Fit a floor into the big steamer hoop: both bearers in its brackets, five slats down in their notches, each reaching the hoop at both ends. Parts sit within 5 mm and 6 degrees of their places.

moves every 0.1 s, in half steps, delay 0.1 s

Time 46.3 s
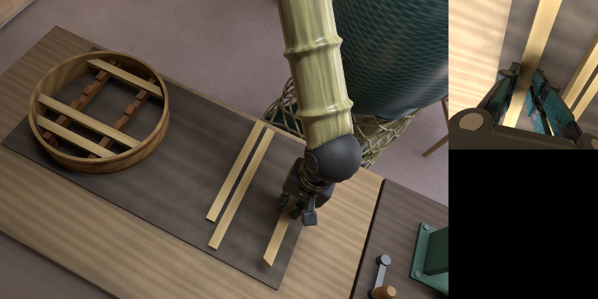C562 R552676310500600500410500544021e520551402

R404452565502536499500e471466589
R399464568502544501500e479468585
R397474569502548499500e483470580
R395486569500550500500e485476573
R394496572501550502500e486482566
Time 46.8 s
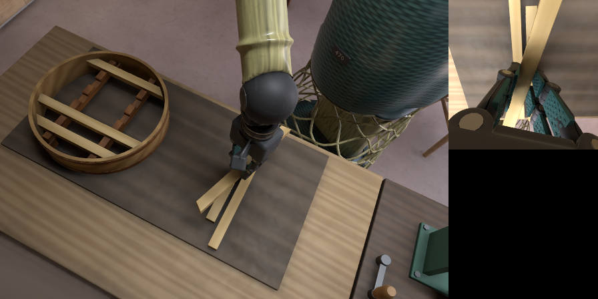C562 R524665328501600500433501574021e512542426

R394502572502550501500e488486562
R395504569502550499500e489490557
R395504569501550502500e490492553
R393502570501550502500e491492550
R396502571501550502500e492496546
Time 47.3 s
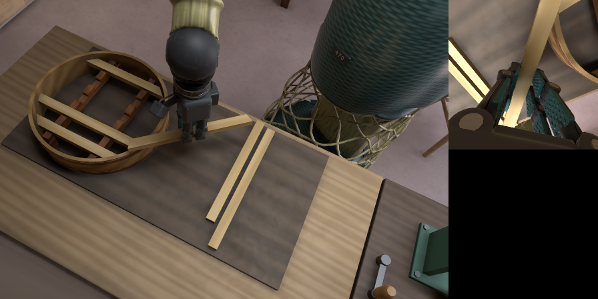C562 R495666347501600500474500597021e507539444

R395504569501550502500e491500542
R393504570501550502500e490500538
R395504569502550499500e491502534
R395504569502550499500e490506530
R398504566501548502500e489508526
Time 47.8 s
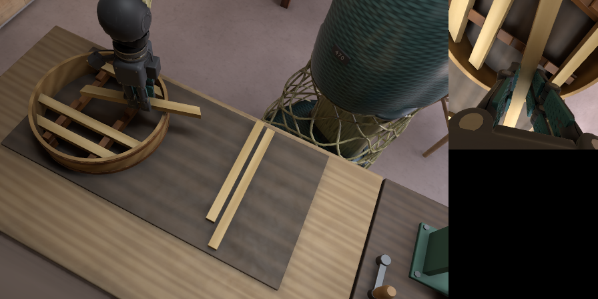C562 R463667368502600500527500596021e503540458

R414502556501534502500e488508522
R439500542502520501500e488508516
R467500522e494504508
R489500505501502502500
hold
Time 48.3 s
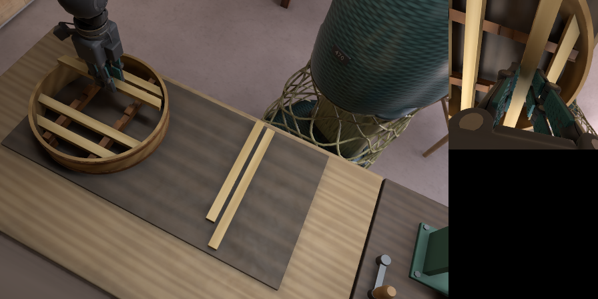C562 R448667378501600500544500590021e500542463

hold
hold
hold
R502514501
R505530503
R504534505
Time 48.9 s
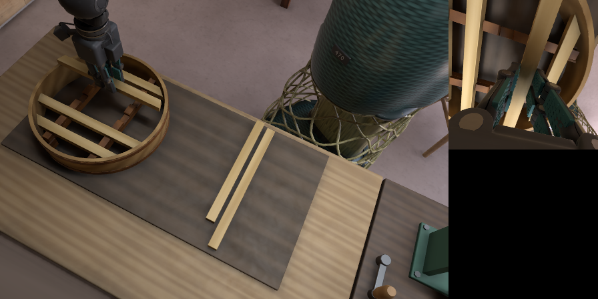C562 R448668378500600500544500590021e500542462

R504528505
R503522503
R502518501
R500518500
R500516500
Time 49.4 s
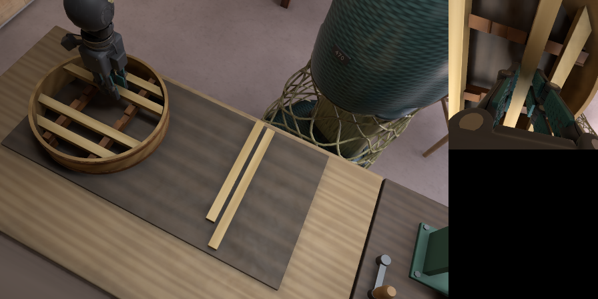C562 R449677379501600500544500590021e498544459

hold
hold
R500500500500500500510
hold
hold
